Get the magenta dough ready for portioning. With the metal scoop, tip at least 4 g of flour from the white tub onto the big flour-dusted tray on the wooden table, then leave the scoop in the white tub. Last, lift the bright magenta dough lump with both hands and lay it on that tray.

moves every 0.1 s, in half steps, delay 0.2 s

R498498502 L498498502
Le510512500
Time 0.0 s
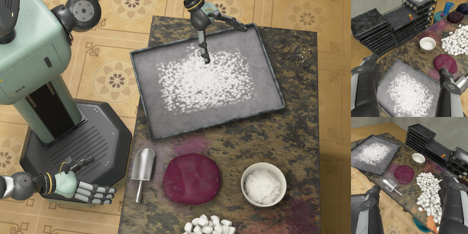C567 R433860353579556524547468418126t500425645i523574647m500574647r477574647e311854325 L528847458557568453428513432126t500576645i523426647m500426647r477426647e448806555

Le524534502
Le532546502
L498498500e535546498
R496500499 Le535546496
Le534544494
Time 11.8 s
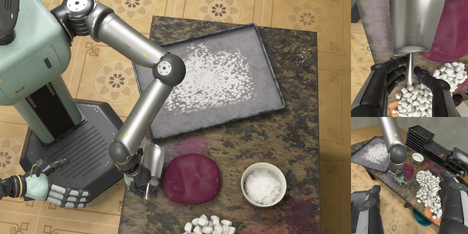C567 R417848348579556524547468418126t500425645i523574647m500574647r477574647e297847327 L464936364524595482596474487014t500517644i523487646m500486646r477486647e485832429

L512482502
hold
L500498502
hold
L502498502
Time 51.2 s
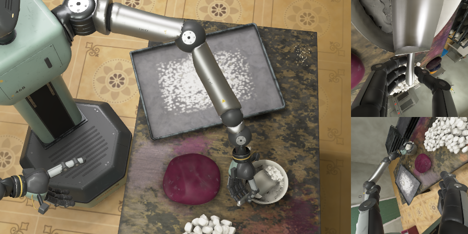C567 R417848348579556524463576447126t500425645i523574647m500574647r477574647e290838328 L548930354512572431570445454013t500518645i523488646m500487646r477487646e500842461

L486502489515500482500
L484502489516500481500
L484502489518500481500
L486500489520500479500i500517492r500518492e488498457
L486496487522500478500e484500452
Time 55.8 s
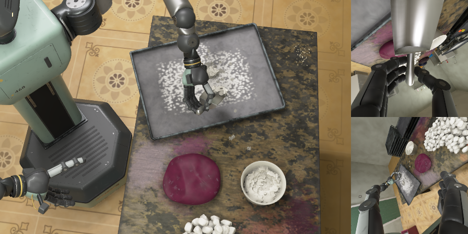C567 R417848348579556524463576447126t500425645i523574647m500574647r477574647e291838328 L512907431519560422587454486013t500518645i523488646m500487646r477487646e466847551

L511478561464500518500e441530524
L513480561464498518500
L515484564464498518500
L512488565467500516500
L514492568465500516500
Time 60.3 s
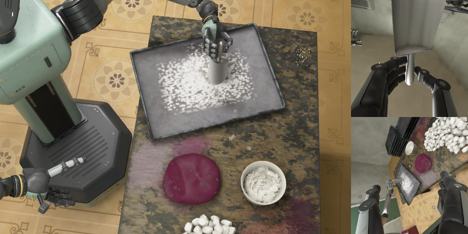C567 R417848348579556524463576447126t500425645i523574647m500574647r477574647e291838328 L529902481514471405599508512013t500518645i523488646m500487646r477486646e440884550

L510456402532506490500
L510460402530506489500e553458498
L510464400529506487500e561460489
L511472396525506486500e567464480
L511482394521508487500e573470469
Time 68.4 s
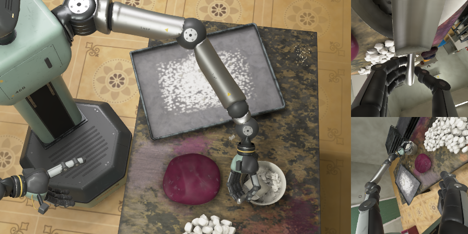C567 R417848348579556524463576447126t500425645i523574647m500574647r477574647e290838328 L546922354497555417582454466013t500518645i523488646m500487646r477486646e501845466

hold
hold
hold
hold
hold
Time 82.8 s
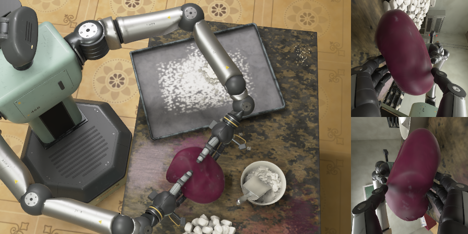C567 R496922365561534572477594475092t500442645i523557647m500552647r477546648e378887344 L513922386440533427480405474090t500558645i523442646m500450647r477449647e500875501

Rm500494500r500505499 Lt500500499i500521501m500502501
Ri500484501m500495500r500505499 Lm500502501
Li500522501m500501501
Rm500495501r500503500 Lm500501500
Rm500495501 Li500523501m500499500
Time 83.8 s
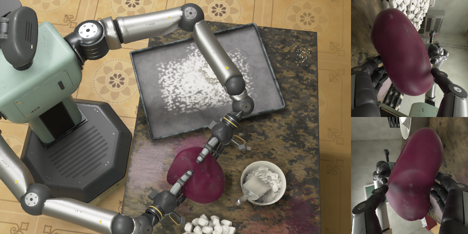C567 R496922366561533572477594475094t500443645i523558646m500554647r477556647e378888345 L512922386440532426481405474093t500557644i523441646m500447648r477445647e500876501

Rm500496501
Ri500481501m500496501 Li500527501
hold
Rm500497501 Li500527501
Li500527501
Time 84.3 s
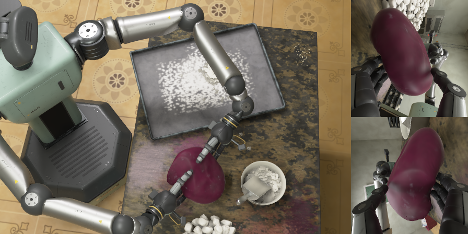C567 R496922366561533572477594475095t500443645i523557646m500555647r477556647e378888345 L512922386440532426481405475095t500557645i523442646m500445647r477445647e500876501

Ri500480501m500497500 Li500527501
Li500527501
hold
Ri500480501 Li500527500
Lt500500499
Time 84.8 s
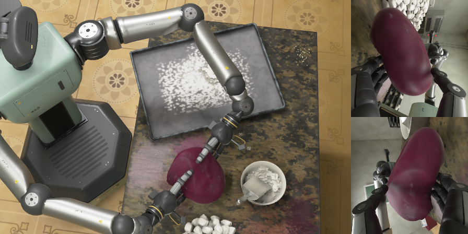C567 R496922366561533572477594476095t500443645i523557646m500556647r477556647e378888345 L512922386440532426481405475095t500558645i523443646m500445647r477445647e500876501

hold
Ri500480501
hold
Ri500480501
hold
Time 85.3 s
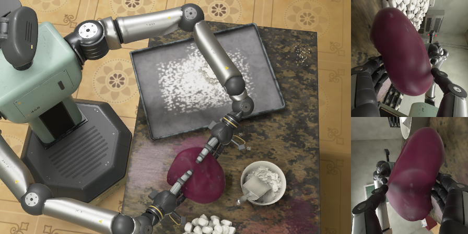C567 R496922366561533572478594476095t500443645i523557646m500556646r477556647e378888345 L512922386440532426481405475096t500558645i523445646m500445647r477445647e500876501

Ri500479501
Lt500500501
Rm500498501 Li500525501
Li500524501
hold
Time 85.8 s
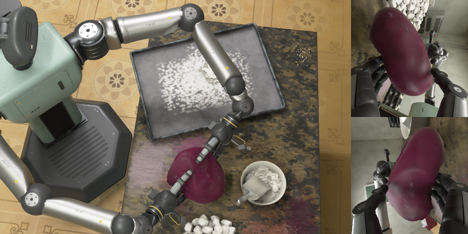C567 R496922366561533572478594476095t500443645i523556647m500555646r477556647e378888345 L512922386440532426481405475096t500558644i523445646m500445647r477445647e500876501

hold
hold
Li500523501
Li500522501
hold
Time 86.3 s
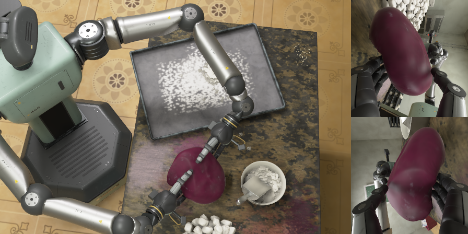C567 R496922366561533572478594476096t500443645i523556647m500556647r477556647e378888345 L512922386440531426481405475096t500558645i523445647m500445647r477445647e500876501

hold
Lt500500499
Rm500498500 Li500522500
hold
hold
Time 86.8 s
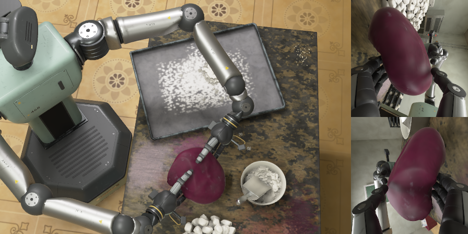C567 R496922366561533572478594476096t500443645i523556647m500556647r477556647e378888345 L512922386440531427481405475096t500558645i523445647m500445647r477445647e500876501

Ri500480500
hold
hold
Lt500500501i500521500
Ri500482501
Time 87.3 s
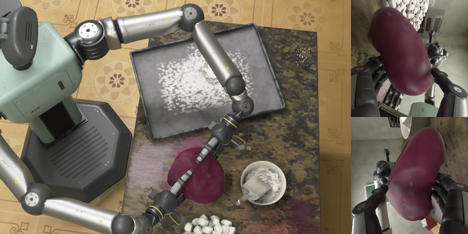C567 R496922366561533572478594476095t500443645i523555646m500556647r477556647e378888345 L512922385440531427481405475096t500558644i523445647m500445647r477445647e500876501

hold
Lt500499500
hold
hold
Ri500482501 Li500521500
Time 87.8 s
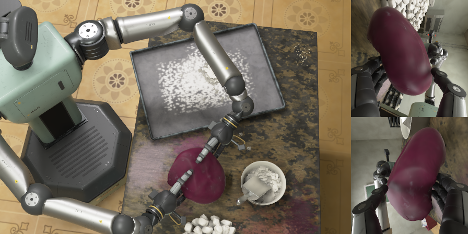C567 R496922366561533572478594476095t500442645i523555647m500556647r477556647e378888345 L512922385440531427481405475096t500558645i523445647m500445647r477445647e500876501

Rm500499500 Le502518488
Li500520501
Ri500482501 Le502524488
Ri500483501 Lt500501500e501526486
L491486494e503526482
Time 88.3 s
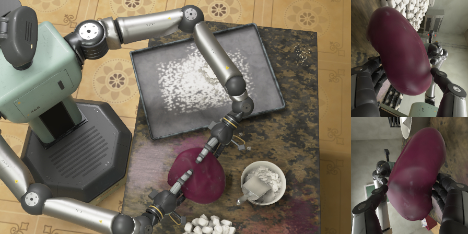C567 R496922366561533572478594476096t500442645i523555647m500556646r477556647e378888345 L512922385440531427481405475095t500557645i523444646m500445647r477445647e500878501

Le504522480
Li500522501e502524480
Rm500498501 Le500526478
Le500528476
Le500524476
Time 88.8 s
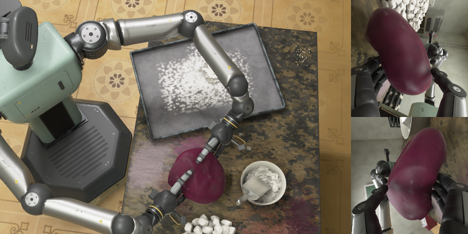C567 R496922366561533572478594476096t500443645i523556647m500556646r477556647e378888345 L512922385440531426481405475095t500558645i523443646m500445647r477445647e500884499

Le499526473
Li500522500e499526471
Le500530467
R497486518 L489486504i500523500
R497484528 L487486514
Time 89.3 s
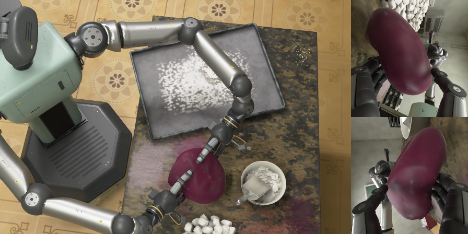C567 R496922366561533572478594476096t500443645i523556647m500556647r477556647e378888345 L512922385440532426481405475096t500558645i523443646m500445647r477445647e500891496

R493486548 L486484534
R491486570 L484484556e495500538
R492486588501500494500 L485486572494504499500i500522501
R491484594m500498500e489550506 L483488580494506499500
R491484596 L483486584t500499500
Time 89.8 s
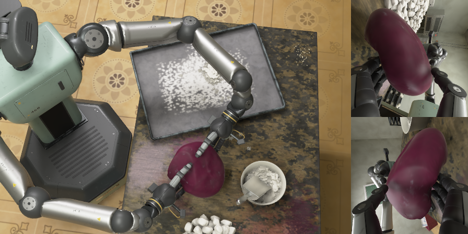C567 R495922374561533572478594476096t500443645i523556647m500556647r477556647e375892343 L511922393440532427481405474096t500558645i523444646m500445647r477445647e499893501

R491482594501500494500 L483486582
R491484596 L483488584496506499500
R491484594503500496500 L483488584
R491484594503500496500 L483490582
R491484594501500494500 L481490582
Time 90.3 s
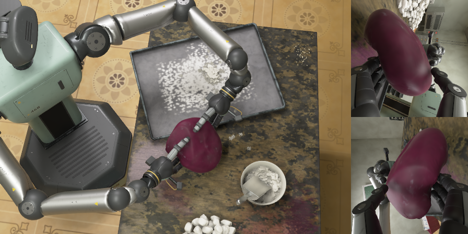C567 R493922397562533571478594476096t500443645i523556647m500556647r477556647e372904344 L510921415439532428480405475096t500558645i523444646m500445647r477445647e493886519

R491484596501500494500 L479488584496506499500
R491484594501500494500 L478486585
R493484594501502494500 L481488584
R493484594i500481501 L483488584494504499500i500523501
R491484594 L483490582
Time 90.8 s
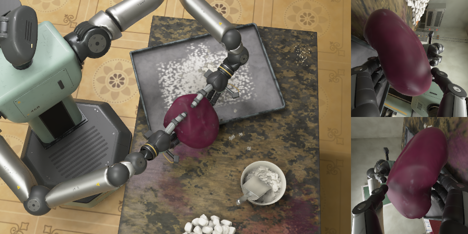C567 R492921420563533570477595477096t500443645i523557647m500556647r477556647e374911349 L508921438437532429480405475096t500558645i523444646m500445647r477445647e485869533

R491484594501500496500 L483490580496506501500
R491484594e525520541 L483490580
R492484590501502494500 L484490578496506499500
R492492578 L483498568
R493502560501500496500i500481500 L485510548t500499500
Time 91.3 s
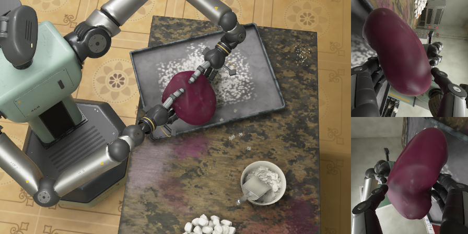C567 R490921443565533569477594477096t500443645i523557647m500556647r477556647e379916357 L506921461436531430480405476096t500558645i523444646m500445647r477445647e477857539

R495516538 L489522526e503500494
R498528520 L490532508498504498500
R501534508500498498500i500480501 L488538498
R499534506 L489540494498502498500
R499532506 L491538494
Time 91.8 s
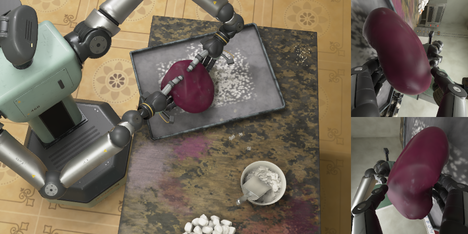C567 R489927456565534568476594477096t500443645i523557646m500556646r477556647e381921364 L505927473435532431478405476095t500558645i523444646m500445647r477445647e476853538

R501530506499500496500 L491536494498502498500
R501522506i500480501 L491528494
R499512506 L493516495
R499500504m500496501 L491506496t500501500
Ri500484501
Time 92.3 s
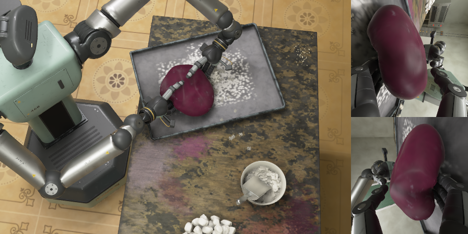C567 R489939456565536567475593475097t500443645i523554646m500557646r477556647e380924365 L505939473436534432477406474095t500557645i523445647m500445647r477445647e480858536

Li500521501
Ri500485501 L493490495496502499500
Ri500486501m500495500
Li500520501
Ri500487501
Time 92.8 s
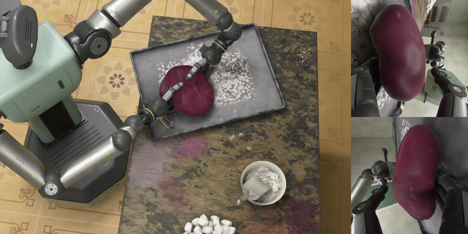C567 R489940456565536567475593475097t500443645i523553647m500557647r477556647e379925365 L505941473436535432477406474096t500558645i523445647m500444647r477445647e480859536

hold
Ri500488501
Rt500499500i500489502m500496501r500501500 Lt500501500i500518501m500499500r500498500
R499486504500498498500t500495500i500494502m500500501r500505499 L492490497498502498500t500505500i500514502m500495500r500494500
R497486504498498500500t500492500i500498503m500504501r500509499 L494490499501502496500t500508500i500510503m500491500r500492500
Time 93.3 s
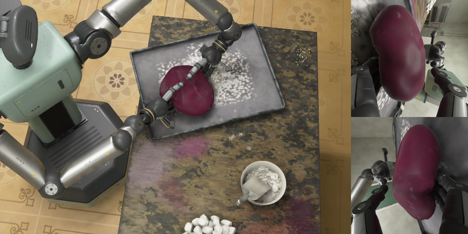C567 R489940456565536567475593475097t500442645i523554647m500557646r477556647e379925365 L505941473436535432477406474097t500558645i523445647m500444647r477445647e480859536

R496484501495498503500i500499502m500504501r500509499 L496488499503502494500i500509504m500491500
R492484499493498505500i500497502m500502501r500506500 L498488502505502493500i500511503m500493500
R489488492491500506500i500496502m500500501r500504500 L504490509506502491500i500513503m500495499
R484490487490500508500 L510490514508500489500i500513502
R481492482488500510500i500495501r500501500 L515492519512500488500
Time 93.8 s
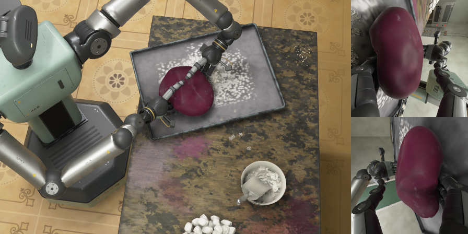C567 R488939456563540566472592471112t500435645i523562648m500565647r477566646e381922365 L505940473437539433473408471112t500565645i523438648m500436647r477437647e480856535

R478490478486500512500i500497500m500498500r500499500 L516488521513500486500i500510501
R476476477488500512500m500499499r500497501 L516474523513500486500i500507500m500501500r500499500
R478458478488500512500i500504498m500500499r500496501 L518456524512500488500i500504499m500503500
R479434480490498510500i500505498r500497500e524444492 L516434521510500490500i500501499
R479416480490498508500i500505498 L514416521508500489500i500500499
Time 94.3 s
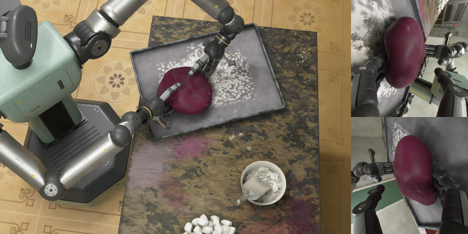C567 R484937451559552561464585462111t500434645i523558649m500563647r477568646e383914361 L510938478441552438464415463116t500566645i523445649m500433646r477436647e479847532

R479406482490500508500r500499500 L514406521508500491500i500492499
R481410484490500508500 L515408519507500493500i500491498
R486430487493500507500 L512430514507500495500i500492499
R490454490 L506456509505500497500
R495476495498500502500 L503478505
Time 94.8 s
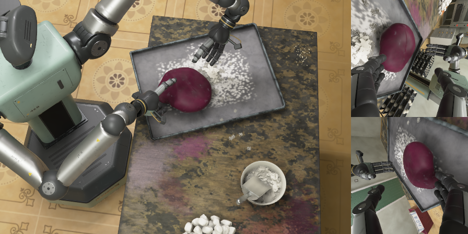C567 R479916446554562556457578455112t500434645i523563647m500564647r477565646e389896358 L515917484446562443457421456113t500566645i523441648m500436646r477436647e471831529

L500490502
hold
L496498501
hold
hold
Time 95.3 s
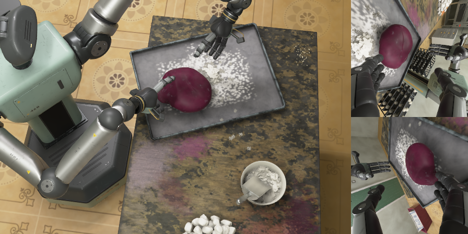C567 R478910445553565555455576453112t500434645i523564647m500564647r477565646e390891358 L516911485447564444456423454113t500566645i523436647m500436646r477436647e470828528

R498498500
R498498498
hold
R498496500
hold
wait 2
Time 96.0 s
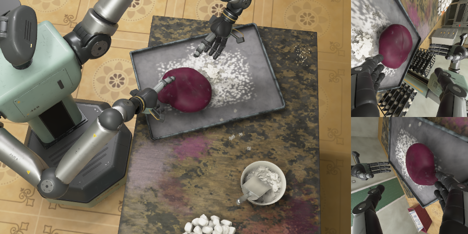C567 R478910444553564555456576453112t500434645i523564647m500564647r477565646e390891358 L516911485447564444456423454113t500566645i523436647m500436646r477436647e470828528

hold
hold
hold
hold
hold
